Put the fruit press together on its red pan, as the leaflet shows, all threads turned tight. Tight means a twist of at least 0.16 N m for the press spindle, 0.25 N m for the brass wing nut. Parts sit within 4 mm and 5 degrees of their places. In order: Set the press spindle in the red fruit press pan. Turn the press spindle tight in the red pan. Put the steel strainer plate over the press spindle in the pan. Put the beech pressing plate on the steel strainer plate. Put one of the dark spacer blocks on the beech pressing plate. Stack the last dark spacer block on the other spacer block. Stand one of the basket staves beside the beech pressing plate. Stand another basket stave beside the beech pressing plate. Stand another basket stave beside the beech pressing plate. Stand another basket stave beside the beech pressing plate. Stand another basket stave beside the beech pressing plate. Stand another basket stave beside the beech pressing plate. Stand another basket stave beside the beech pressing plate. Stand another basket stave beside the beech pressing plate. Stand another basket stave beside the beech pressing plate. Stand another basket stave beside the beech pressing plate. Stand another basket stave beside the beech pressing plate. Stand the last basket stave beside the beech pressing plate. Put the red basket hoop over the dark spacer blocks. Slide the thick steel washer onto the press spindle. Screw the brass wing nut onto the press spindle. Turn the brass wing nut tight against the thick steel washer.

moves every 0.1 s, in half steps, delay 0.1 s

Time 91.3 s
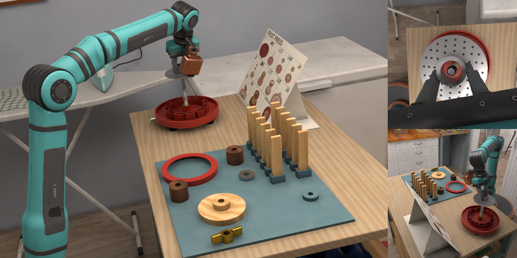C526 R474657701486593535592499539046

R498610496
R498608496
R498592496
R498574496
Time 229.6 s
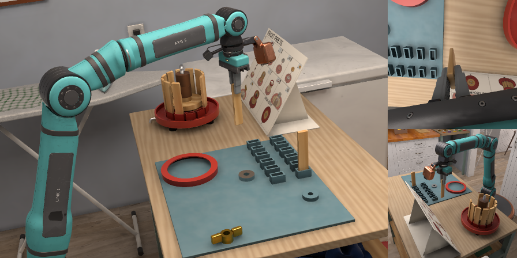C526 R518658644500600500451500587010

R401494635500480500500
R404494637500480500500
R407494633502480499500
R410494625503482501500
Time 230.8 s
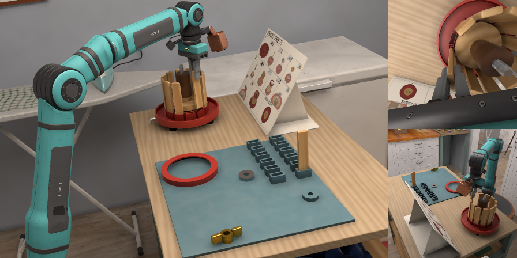C526 R486659687500600500434500575010

R499498498
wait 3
R498496496
hold
hold
R498502496
R498508496
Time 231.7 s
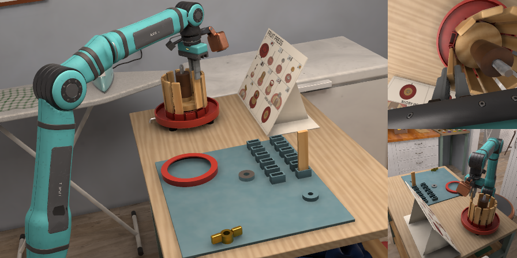C526 R486660687500600500434500575010

R498514496
R499516498
R499522498
R497528499
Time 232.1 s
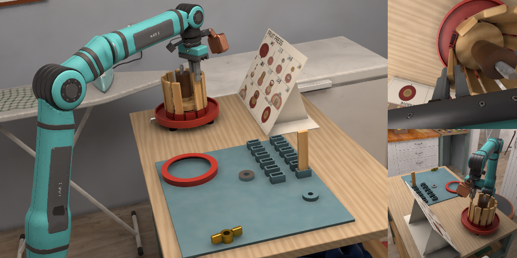C526 R486662687500600500434500575010

R497532497
R497530497
hold
R499508498
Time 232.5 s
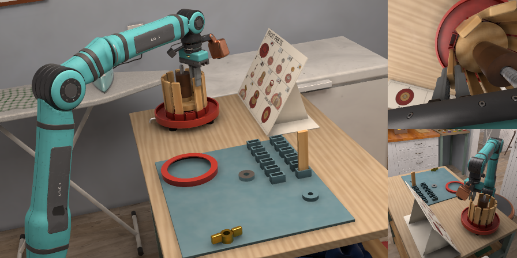C526 R486667687500600500434500575010

hold
hold
hold
R498498496502500499510
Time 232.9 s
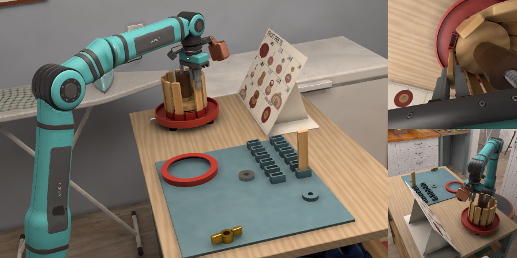C526 R486668687500600500434500575010

R498496496502498499505
R497494497
R497478499500500500500
R497458499
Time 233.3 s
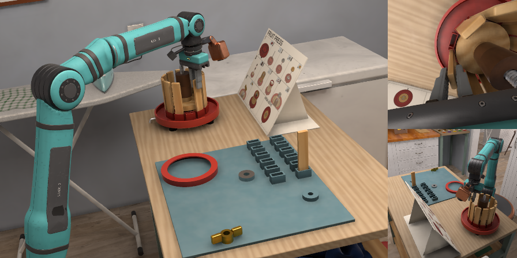C526 R486668687500600500433500574015

R500432496
R503418488
R518426466500502500500
R537446439500506500503
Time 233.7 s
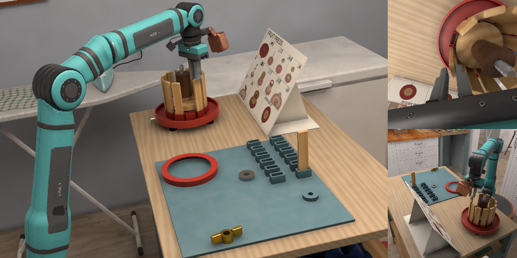C526 R487660687500600500434500575015

R560472405500512500500
R576490378500516500500
R587500363500518500500
R590506355499520498500
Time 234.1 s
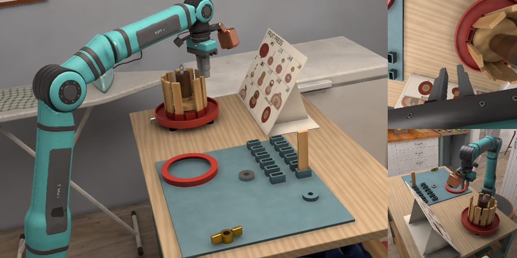C526 R496654672500600500439500579018

R592508352499520498500
R592508352499520498503
R593508352499518498500
R593508352499518498500
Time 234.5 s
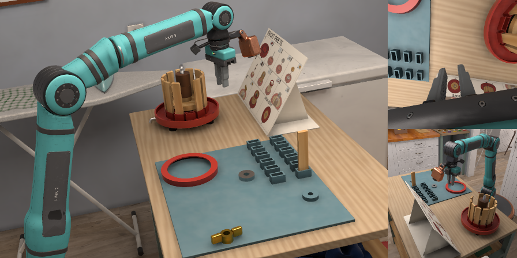C526 R511655649500600501448499585021

R593508352499520498500
R593508352498520501500
R593508352498520501500
R593510352498518501503
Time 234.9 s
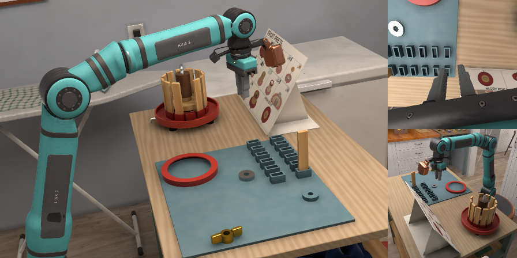C526 R525657629500600501456499590021

R593508352499518498500
R593508352499518498500
R593508352499520498500
R592508354499520498503
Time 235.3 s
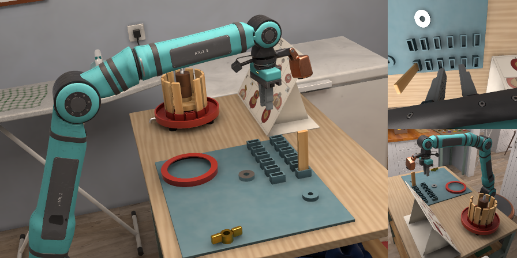C526 R542659602500600501467499594024

R588510360499520498500
R581508374497518499500
R564512399
R544512429497508499500
